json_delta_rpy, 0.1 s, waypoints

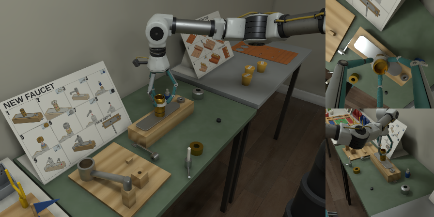R 632 -29 134, -1 -2 -100, 17 -98 1, 51, tips 0 -29 198, 28 18 199, -28 18 199. Base. Camera 31 667 718, 53 -64 -56, -77 -64 0

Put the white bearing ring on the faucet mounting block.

{"arm": {"position": {"x": 0.5, "y": -0.1, "z": -39.2}, "rotation": {"roll": 0.7, "pitch": -0.5, "yaw": -0.1}, "grip": 0.21, "thumb": {"thumb_x": 0.0, "thumb_y": 14.8, "thumb_z": -3.8}, "index": {"index_x": -28.7, "index_y": -11.5, "index_z": -8.9}, "middle": {"middle_x": 28.9, "middle_y": -12.7, "middle_z": -9.0}}}
